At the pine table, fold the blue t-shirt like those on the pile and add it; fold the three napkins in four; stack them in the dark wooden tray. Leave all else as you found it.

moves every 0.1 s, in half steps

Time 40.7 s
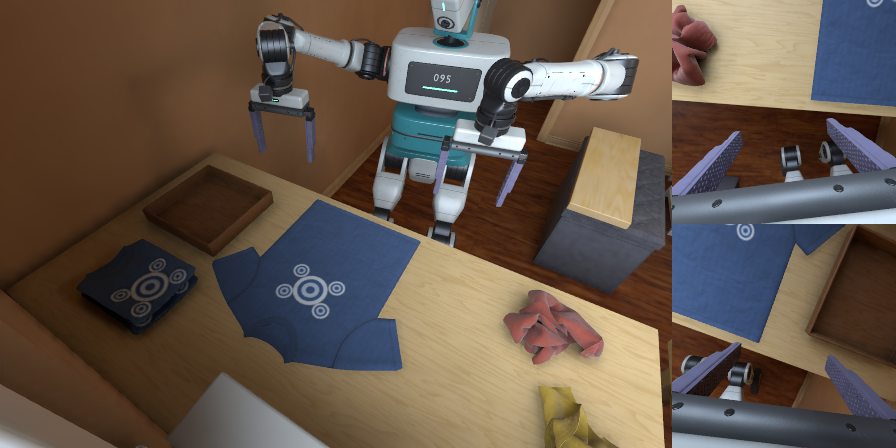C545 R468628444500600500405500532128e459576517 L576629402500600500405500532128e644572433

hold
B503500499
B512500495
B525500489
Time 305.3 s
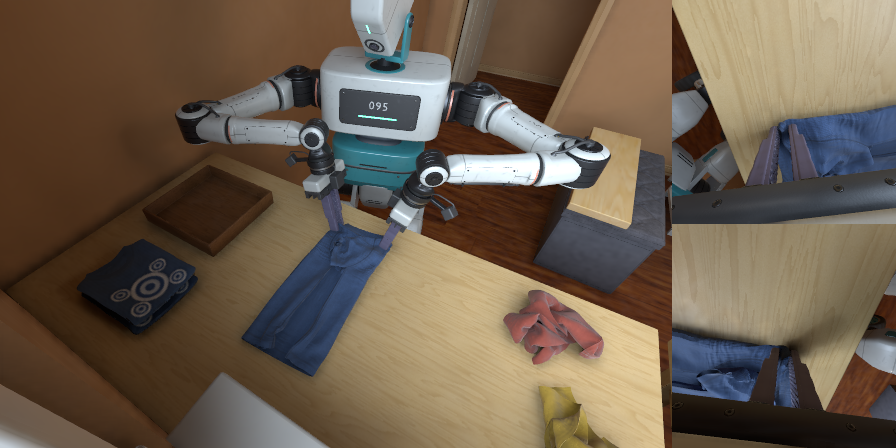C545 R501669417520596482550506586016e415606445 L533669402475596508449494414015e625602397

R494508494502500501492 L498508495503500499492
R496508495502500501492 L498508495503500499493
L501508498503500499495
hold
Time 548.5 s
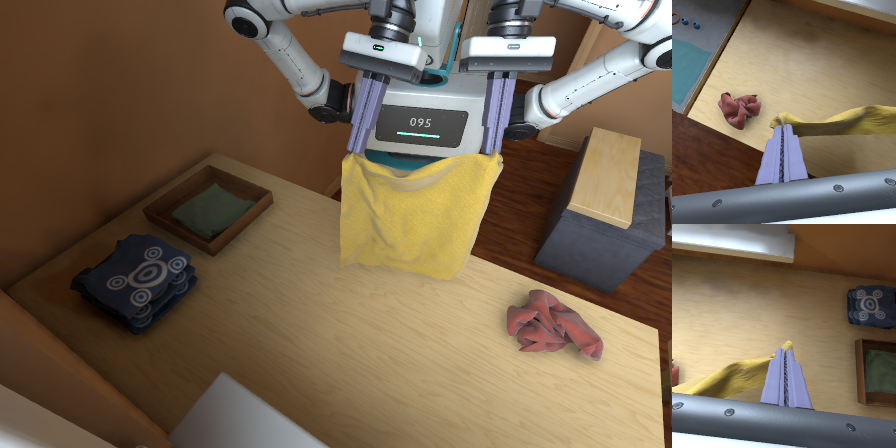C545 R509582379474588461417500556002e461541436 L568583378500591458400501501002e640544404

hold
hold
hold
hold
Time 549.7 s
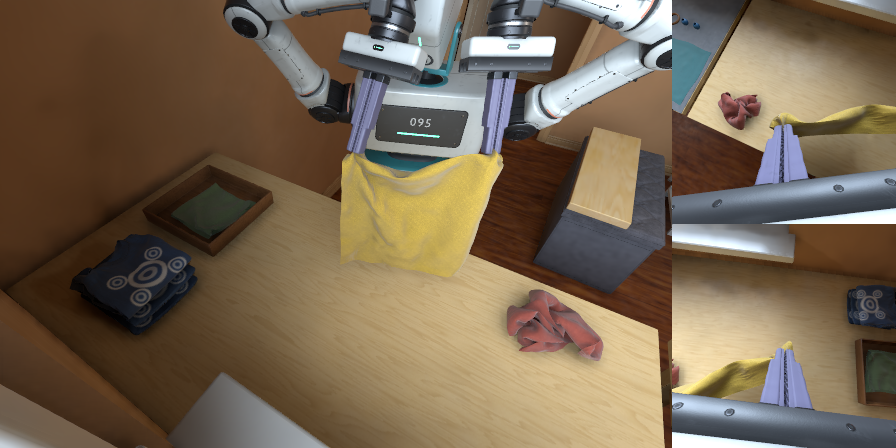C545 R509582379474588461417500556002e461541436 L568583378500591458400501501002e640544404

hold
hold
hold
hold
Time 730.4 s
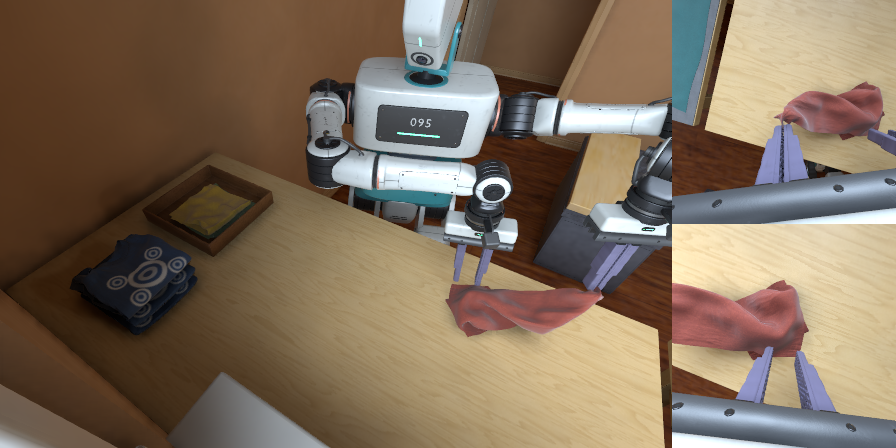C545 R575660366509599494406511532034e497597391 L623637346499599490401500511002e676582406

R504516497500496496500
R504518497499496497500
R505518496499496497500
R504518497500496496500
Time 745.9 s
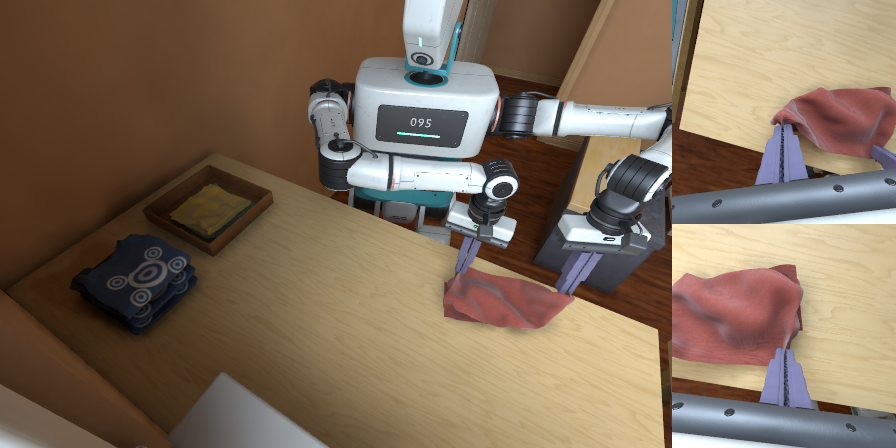C545 R576664378499600498413500549002e503598392 L618648352499599490401500512002e677585406

R490442497 L500488496
R489440499499500502500 L500486496500504500500
R488442498497500501500 L498482495500504500500
R486444497 L498478495499504502500
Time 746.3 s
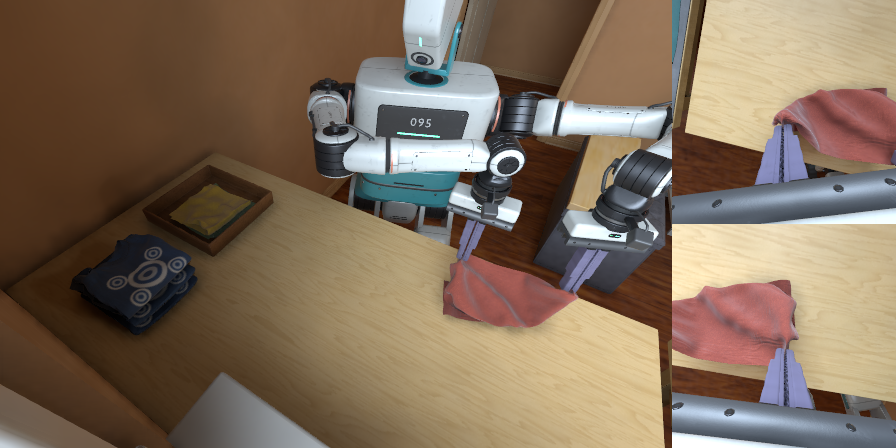C545 R574651377499600496413501549002e501591392 L618645351499599490401500516002e676584406

R486444497499500502500 L497476494500504500500
R487442495 L498476495500504500500
R482444495499500502500e490454510 L496472495500504500500
R480444494496498503500e491448513 L494468494497506501500
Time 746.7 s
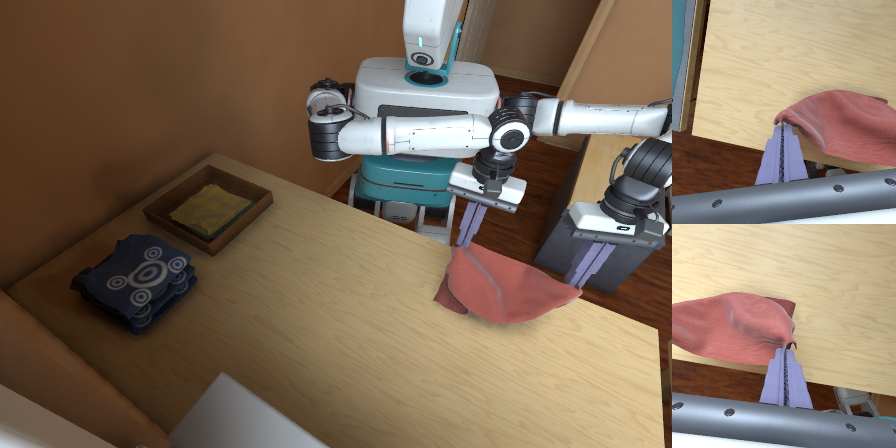C545 R570638376497600495413500549002e499583394 L617639349498599489402500519002e675583405

R479446493496496503500e489458512 L489460494497506501500
R480446491496496503500e488458514 L485454494497506501500
R476448490e486454518 L482448495497508501500
R475450491496496503500e487462516 L483444498497508501500
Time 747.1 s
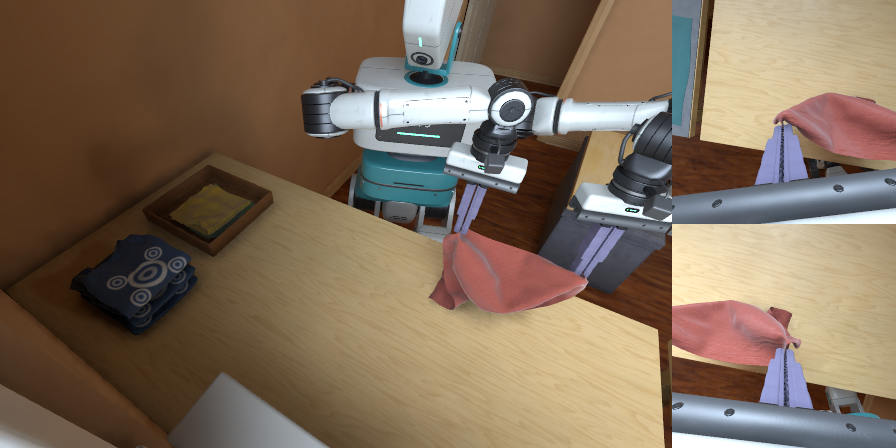C545 R565626374496600492411500546002e496573397 L614628348497599487403500524002e673579404

R477452492e488470514 L482444500497506501500
R477452492497496501500e486464518 L480444499497506501500
R477452492496496503500e488458523 L483444502497506501500
R474450493496496503500e489462521 L484444505497506501500
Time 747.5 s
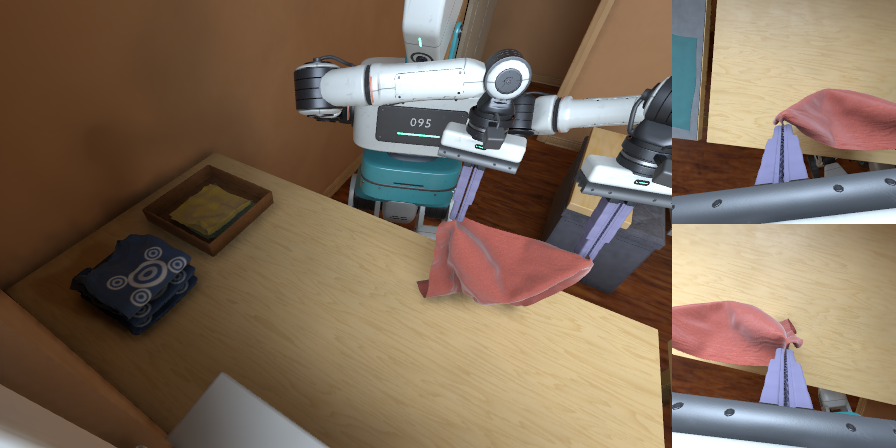C545 R560615373495599489410500543002e493565401 L610615348495599485404500529002e669573403

R475448496496496503500e489460526 L486446506497508501500
R475446496496494503500e490460527 L483446507497510501500
R477446497496494503500e490464527 L484446509497510501500
R476446498496494503500e491462529 L484446509497510501500
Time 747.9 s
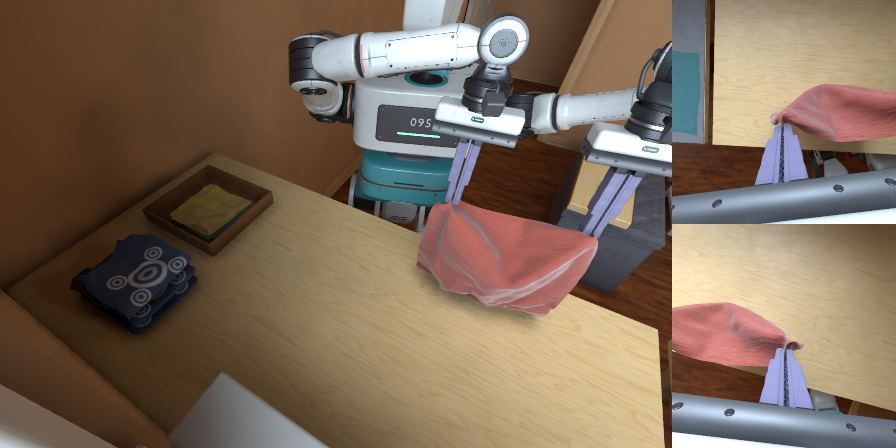C545 R554603372494599486408500539002e491557407 L606603350494598484407500536002e666568402

R476446498496494503500e491466529 L484448509497510501500
R476446498495494502500e493466530 L483448511497510501500
R477448501495494502500e494466533 L481446510497510501500
R477448501496494503500e494472528 L481446510497510501500
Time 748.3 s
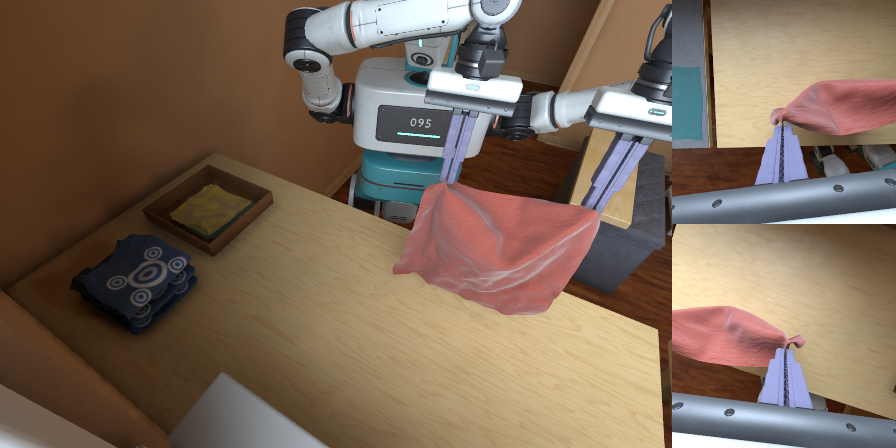C545 R549591372494598482406500535002e489549414 L602591352492598482410500543002e662563402

R479454500496494503500e498476526 L484454509497508501500
R484462500497496501500e499476527 L487464507499506502500
R488474501e500484518 L490474506499506502500
R493482501499498502500 L494482503
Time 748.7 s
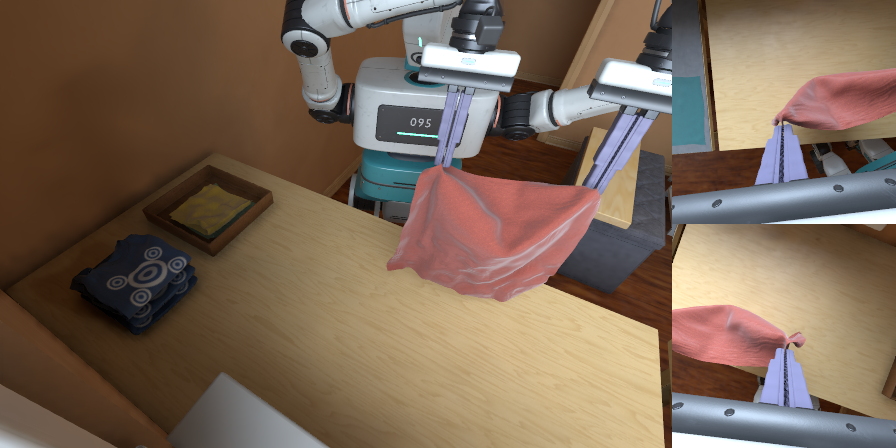C545 R546584372494598481405500532002e488544419 L599583354490598482412500547002e658559402

R496492500499498502500 L497492501
hold
hold
R500500500
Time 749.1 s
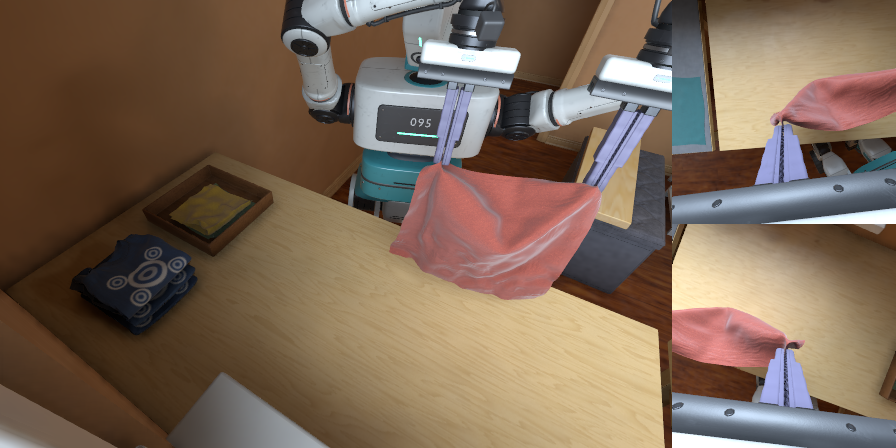C545 R545583372493598480405500532002e488544419 L599583354490598482412500547002e658558402

hold
hold
hold
hold
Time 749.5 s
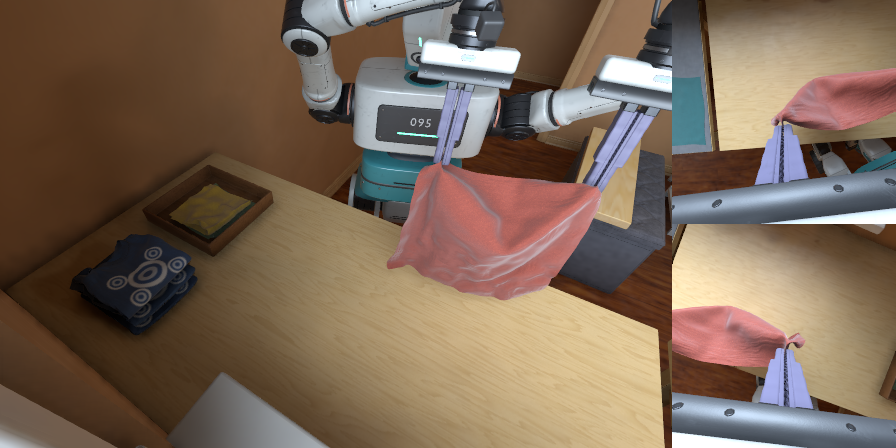C545 R545583372493598480405500532002e488544419 L599583354490598482412500547002e658558402

hold
hold
hold
hold
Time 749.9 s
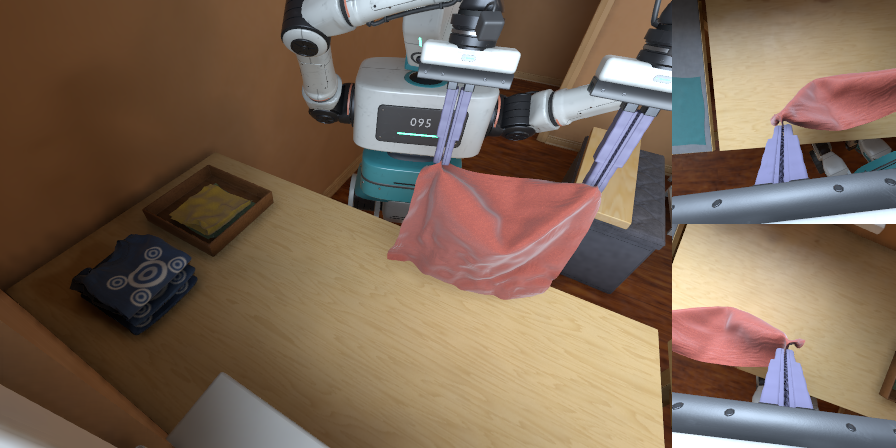C545 R545583372493598480405500532002e488544419 L599583354490598482412500547002e658558402

hold
hold
hold
hold
